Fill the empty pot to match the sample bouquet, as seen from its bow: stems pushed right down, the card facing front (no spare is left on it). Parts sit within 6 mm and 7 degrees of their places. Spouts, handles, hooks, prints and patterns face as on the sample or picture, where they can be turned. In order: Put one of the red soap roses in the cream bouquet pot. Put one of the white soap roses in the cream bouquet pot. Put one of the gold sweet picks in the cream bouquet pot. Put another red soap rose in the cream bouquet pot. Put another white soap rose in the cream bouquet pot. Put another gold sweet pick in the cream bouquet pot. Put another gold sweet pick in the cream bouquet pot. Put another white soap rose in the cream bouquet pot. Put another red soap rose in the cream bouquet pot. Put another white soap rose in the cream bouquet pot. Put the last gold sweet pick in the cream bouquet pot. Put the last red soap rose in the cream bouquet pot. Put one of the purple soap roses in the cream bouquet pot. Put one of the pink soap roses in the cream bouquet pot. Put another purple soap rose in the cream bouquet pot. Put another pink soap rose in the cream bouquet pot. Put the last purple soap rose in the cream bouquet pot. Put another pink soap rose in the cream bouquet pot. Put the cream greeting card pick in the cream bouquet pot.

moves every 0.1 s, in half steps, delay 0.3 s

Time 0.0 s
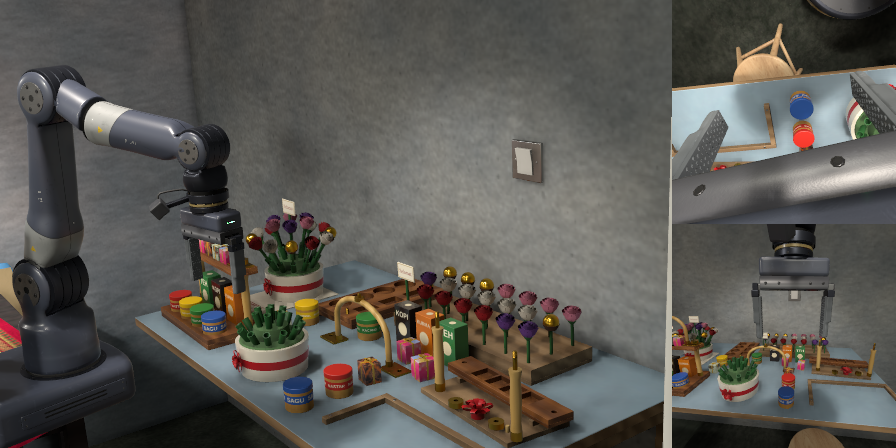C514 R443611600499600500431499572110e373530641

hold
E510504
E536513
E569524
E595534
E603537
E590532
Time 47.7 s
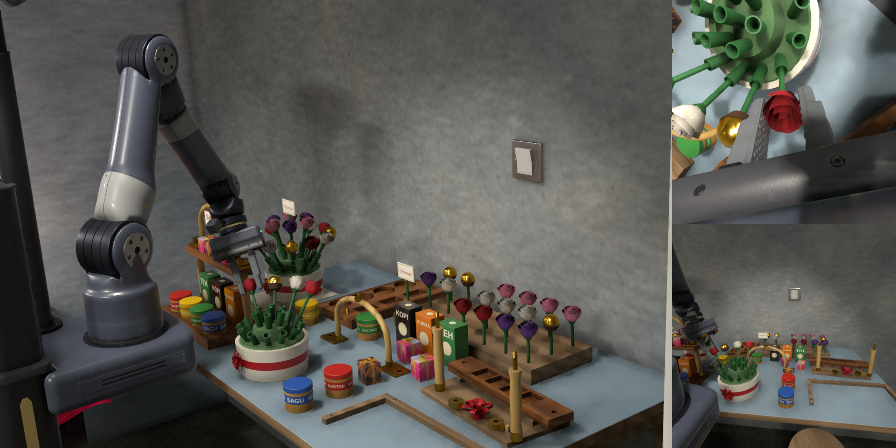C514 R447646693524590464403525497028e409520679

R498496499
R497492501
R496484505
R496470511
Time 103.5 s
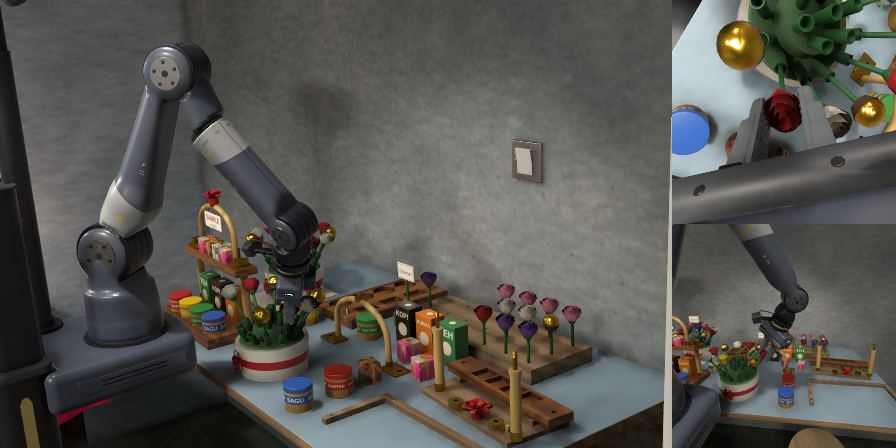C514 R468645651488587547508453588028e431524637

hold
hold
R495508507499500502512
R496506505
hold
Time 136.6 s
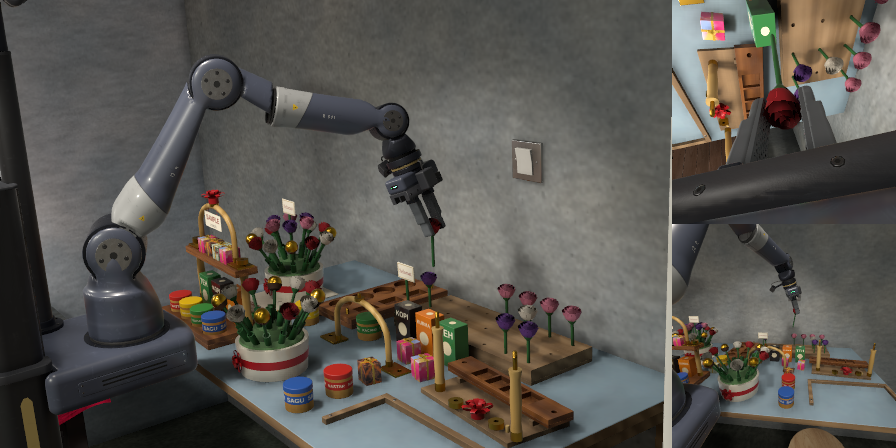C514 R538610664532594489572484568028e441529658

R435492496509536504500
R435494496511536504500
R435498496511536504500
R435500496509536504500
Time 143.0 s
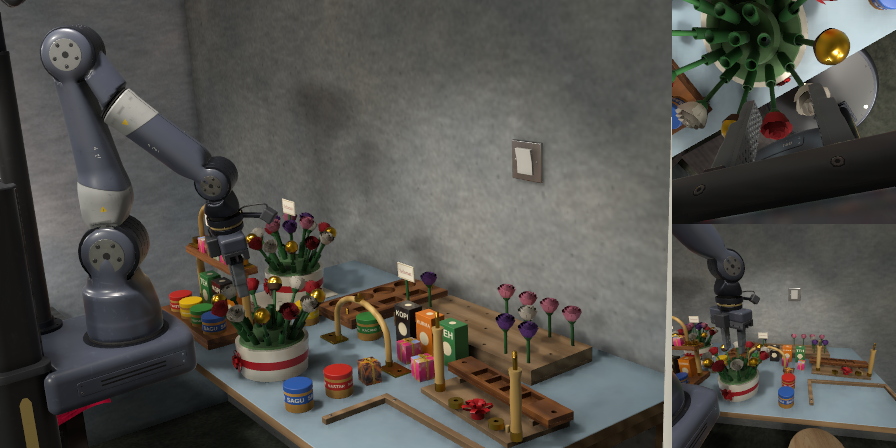C514 R451632656509598515530511405045e388513649

R603498479500496489500
R602496480500496489500
R607496480501496487500
R605496479503496488500
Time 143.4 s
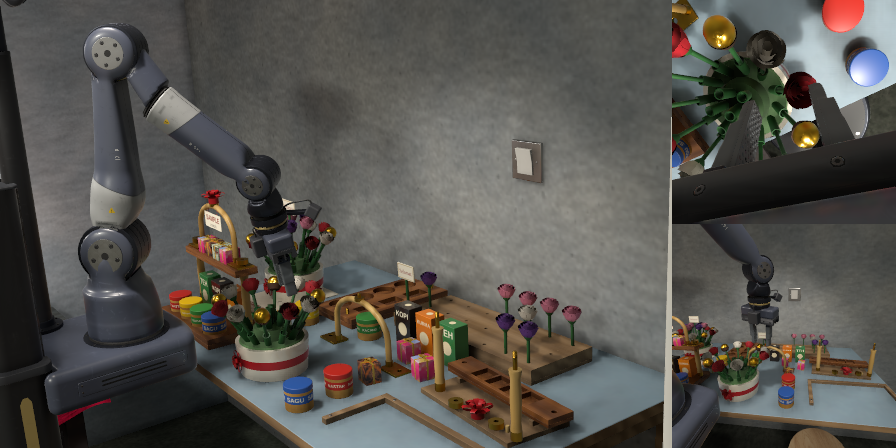C514 R474631651515598516533510406045e406514647

R603496479502496490500
R602496480500496489500
R604496481501496487500
R602496480501496487500
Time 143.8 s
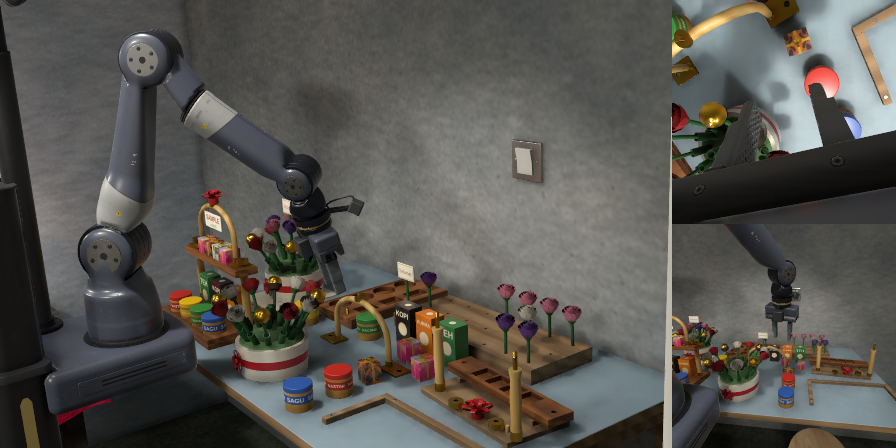C514 R497631646522596518537509407045e422519644

R601496480503496488500
R602496480503496488500
R602498482501496487500
R601502484501496487500
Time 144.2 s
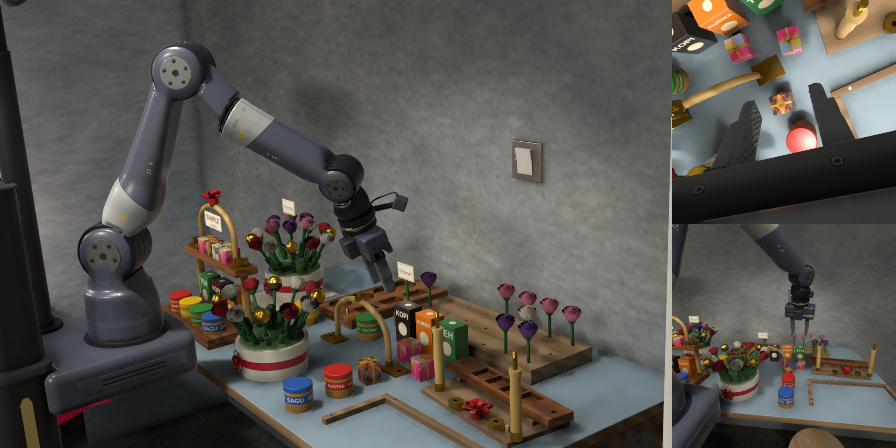C514 R517630642529594519540506409045e432524642

R603506485502496490500
R602512487502496490500
R601518490500496489500
R600526492500498489500
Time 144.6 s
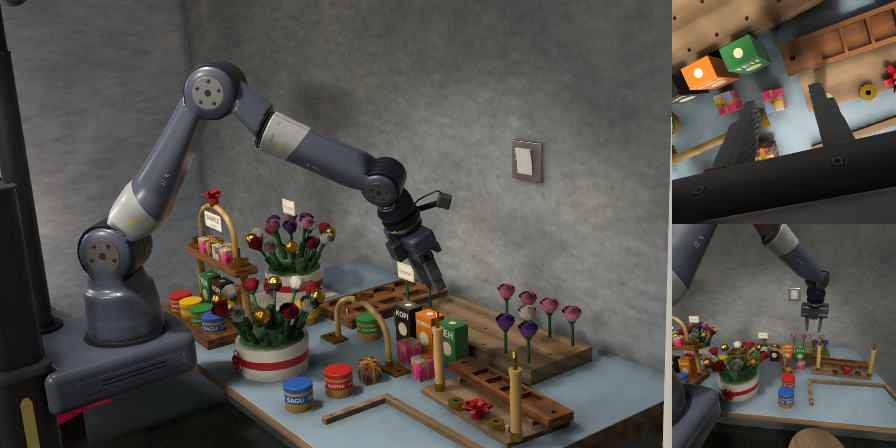C514 R540630638535591521544504410045e446533639

R593538498502498490500
R587550504502498490500
R571554511501498492500
R554554515500498494500
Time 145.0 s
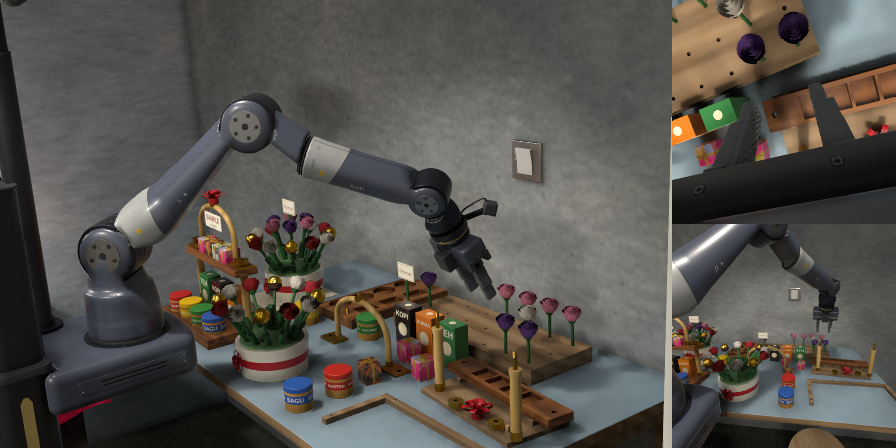C514 R565637636541588523546502411045e464553636

R533540513
R517524507500500496500
R506510502
hold
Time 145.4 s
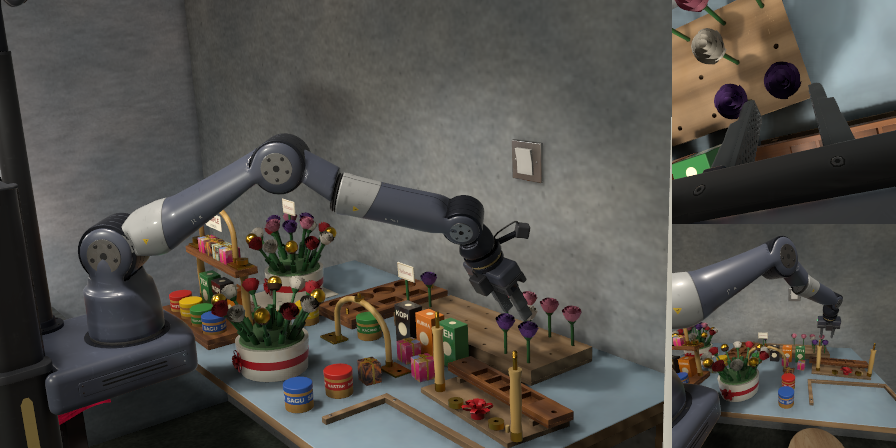C514 R578648638544586524548500412045e473570637

hold
hold
hold
R504514506499500502500
R510530513
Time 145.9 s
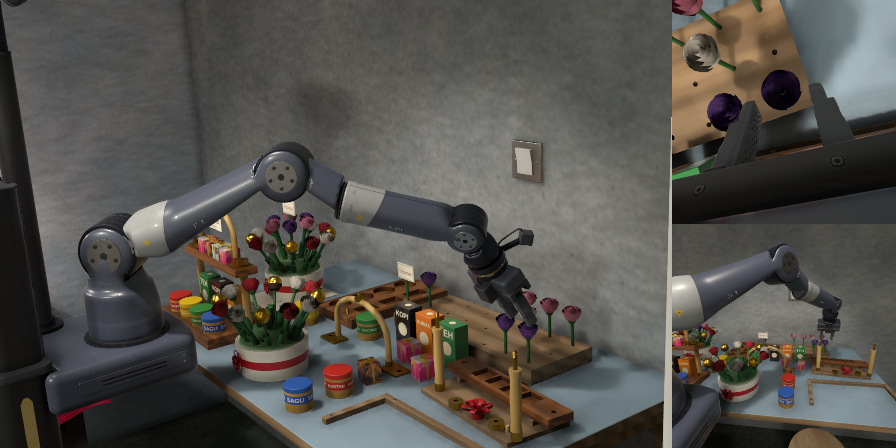C514 R579650639545586524548499412045e474571637

R514538514
R515534512
R510524508
R505512504
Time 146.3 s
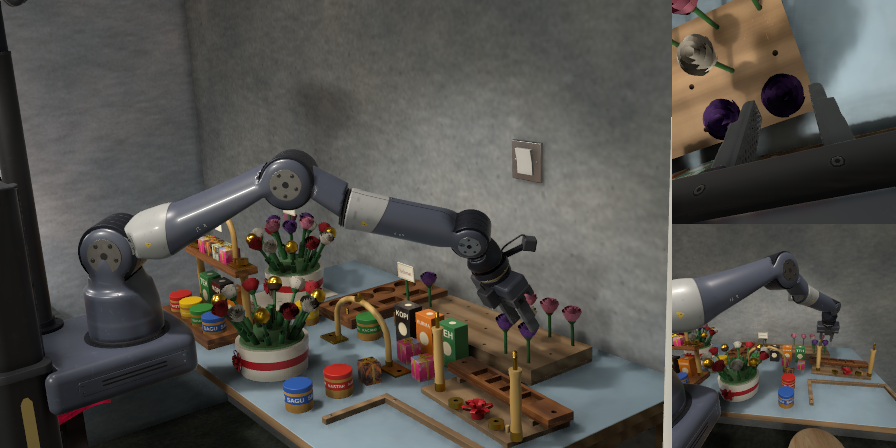C514 R581655641545586524548500412045e476577638

R502502501
hold
hold
R497498501500500500479
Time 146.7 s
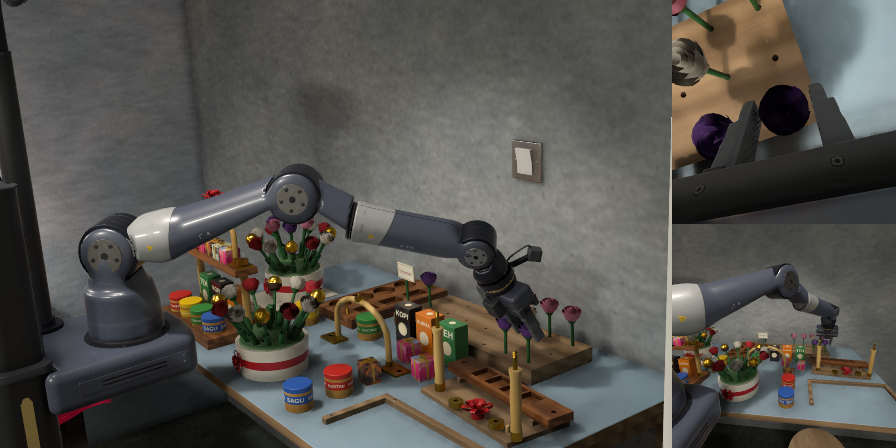C514 R583659642545586524548500412045e477582638

hold
R498498499
hold
hold
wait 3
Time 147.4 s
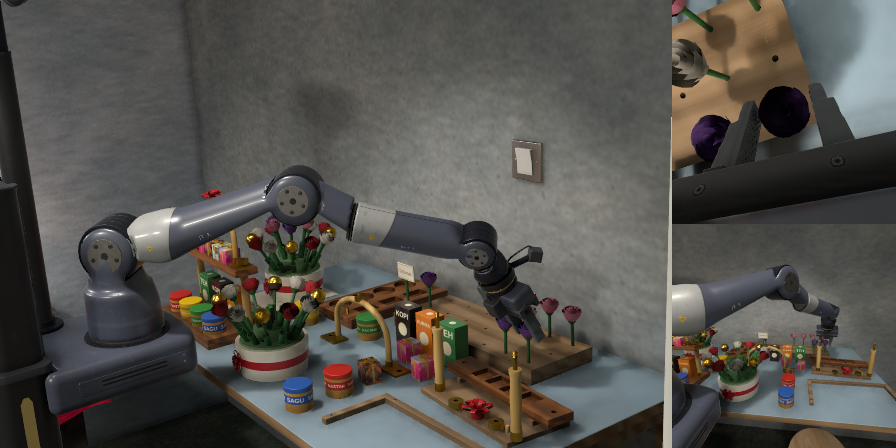C514 R583659642544586524548500412045e478583638

hold
hold
R497482501
R497460501500498500494
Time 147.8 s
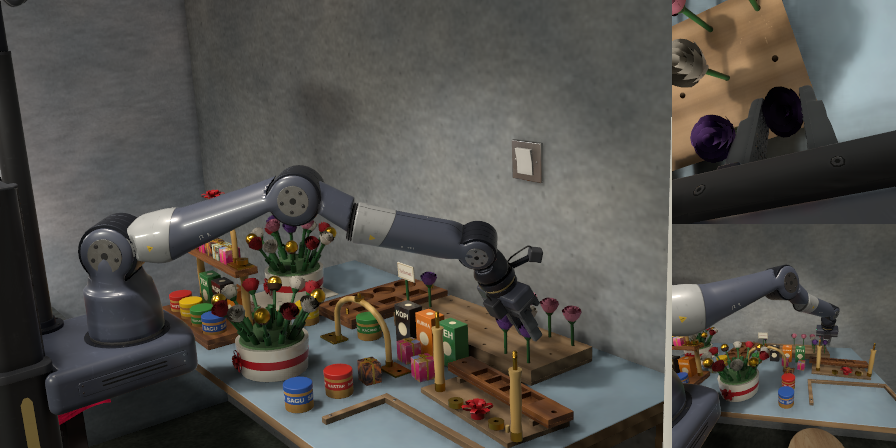C514 R583659642544586524548500412028e477583638

R496432500
R488410502499498502500
R473402509499498504500
R453404516499496504500
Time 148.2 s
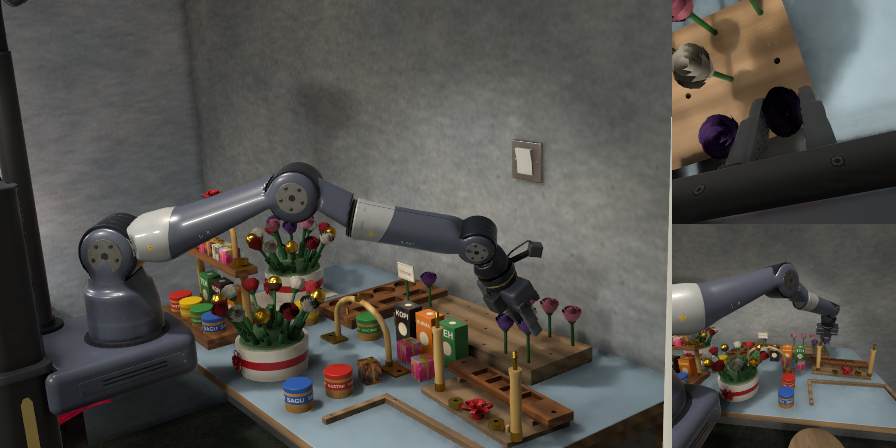C514 R583654642544586524549500413028e476578638

R430418524499494504500
R415432529498494506500
R407450534499494508500
R402462536500494506500
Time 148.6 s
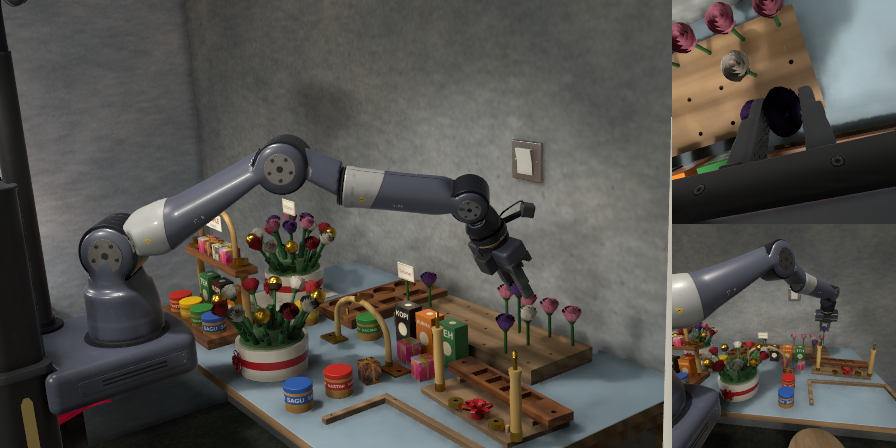C514 R576634644542587524550500414028e468559640

R397470537498494506500
R395474536497494507500
R397478537499492508500
R395480538499492508500
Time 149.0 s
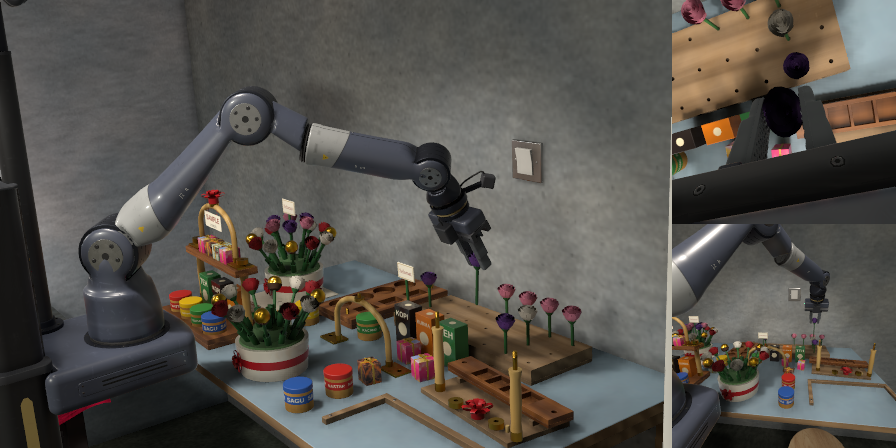C514 R558624651538589525554501416028e457543643

R397482537497492507500
R397480537497492507500
R395480536499492508500
R397482537499492508500
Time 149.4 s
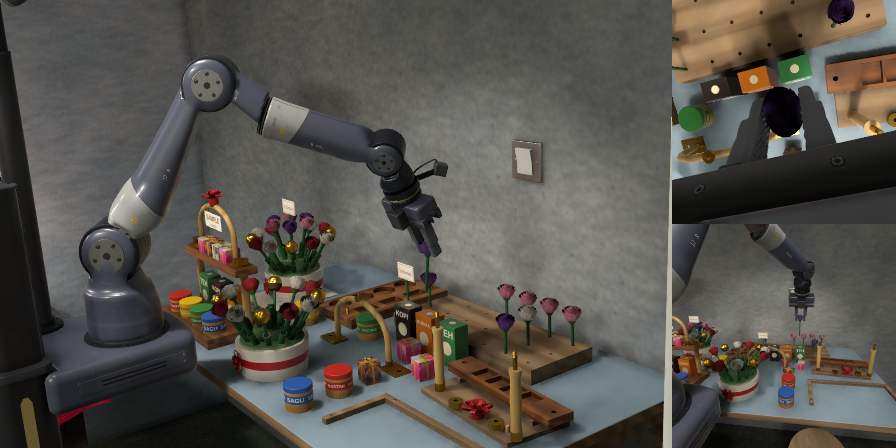C514 R536619659533591526558502418028e441529647

R397482537499494508500
R396482539497494507500
R395486536497492507500
R396496534500492506500
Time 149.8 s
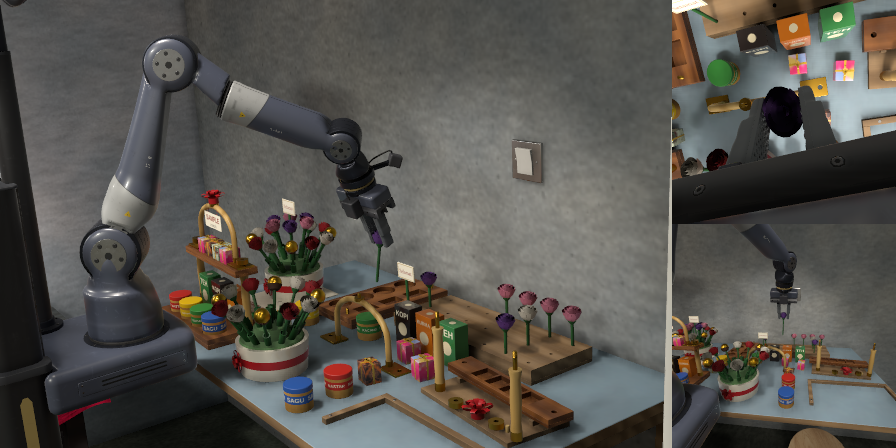C514 R510615668526593526563504422028e420518650

R395510531500494506500
R399524527500496506500
R418544517500496506500
R439558508499496504500
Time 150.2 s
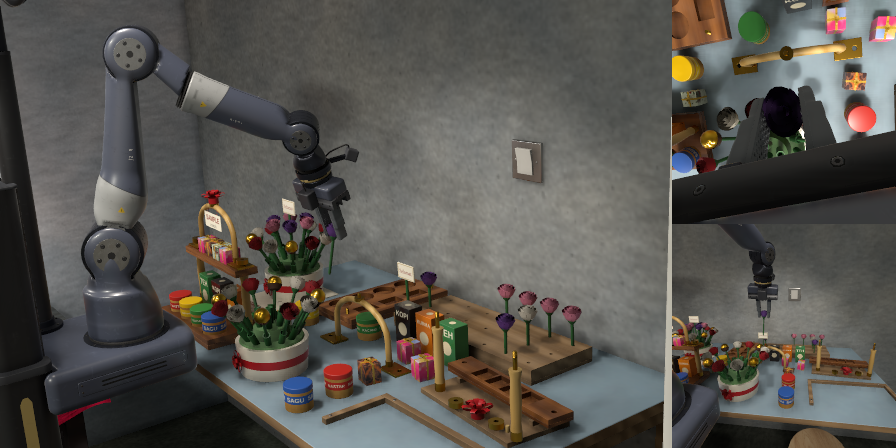C514 R490613675521594525566505425028e406515651

R465550501
R484532498499498502500
R494516498
hold
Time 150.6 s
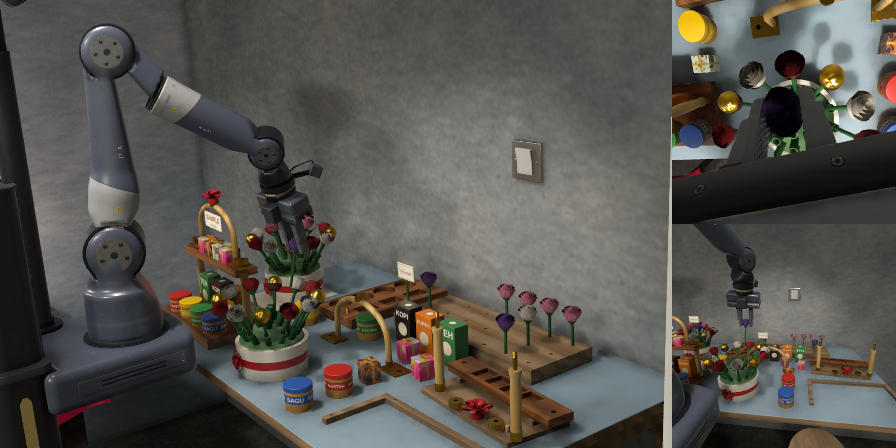C514 R471623679517595525568507427028e399513651

hold
hold
hold
hold
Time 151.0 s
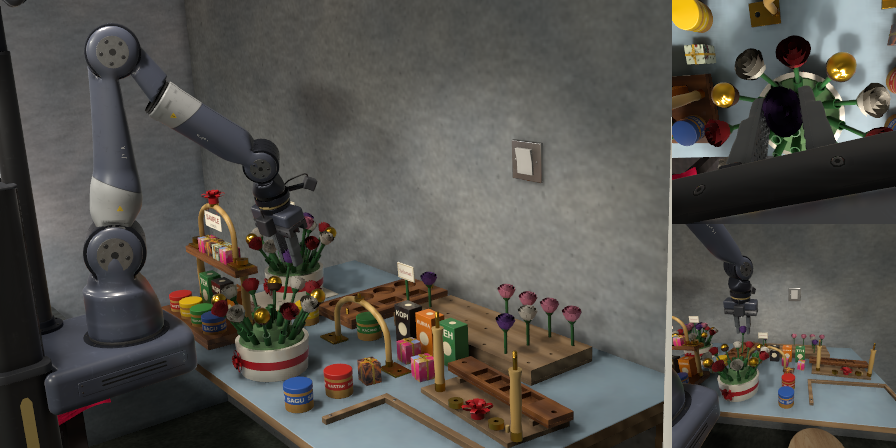C514 R470626679516596525568507427028e400514651

R503500499
hold
R503500499
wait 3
R497504497
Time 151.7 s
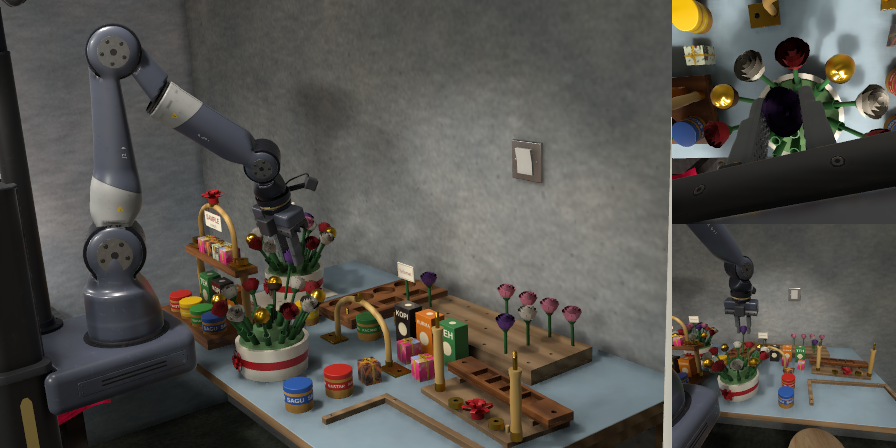C514 R470626679516596525568507427028e400514651

R495508496
R496510499
R496510499
R496510499
R497510497
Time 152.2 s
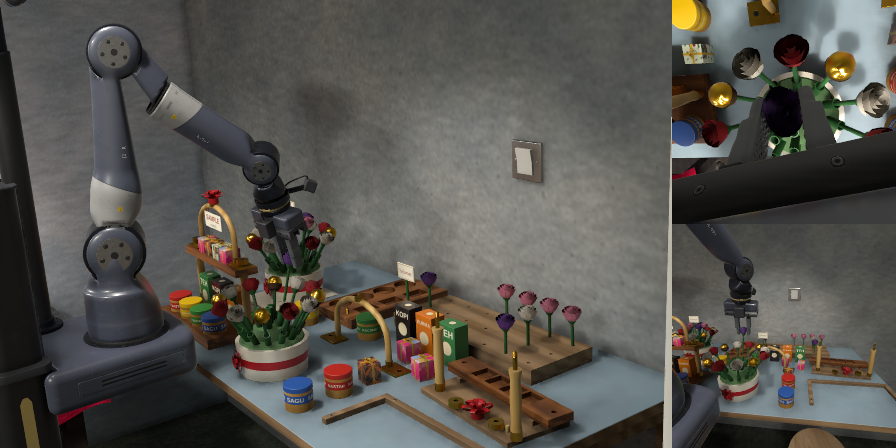C514 R469628679516596525568508427028e401514651

R497510497
R499510497
R498510499
R496510499
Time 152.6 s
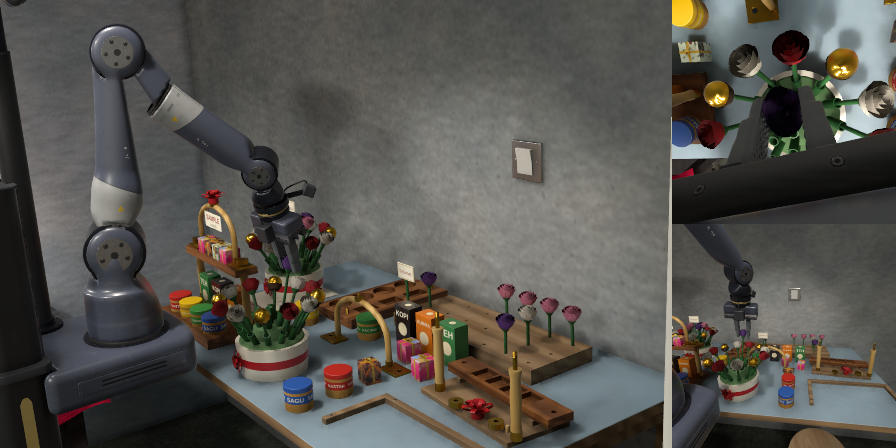C514 R469630678516596525568507427028e402514651

R496512499
R497514497
R497514497
R497514497
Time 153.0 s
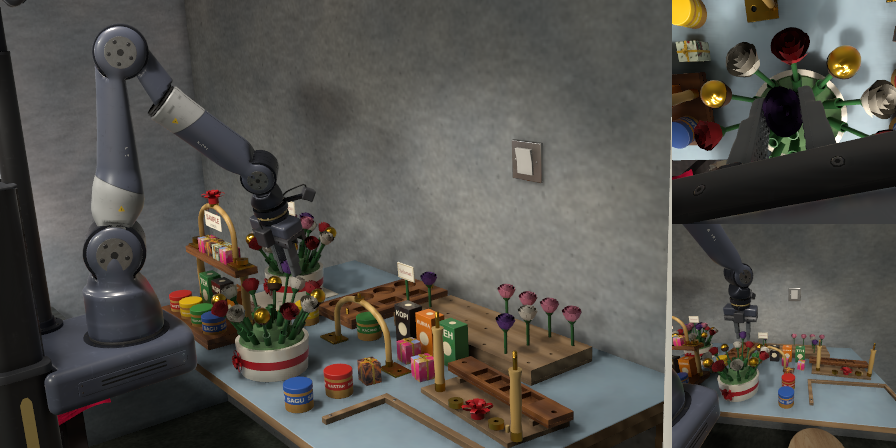C514 R468632678516595525568508427028e403514652

R497514497
R497514497
R497514497
R495514496
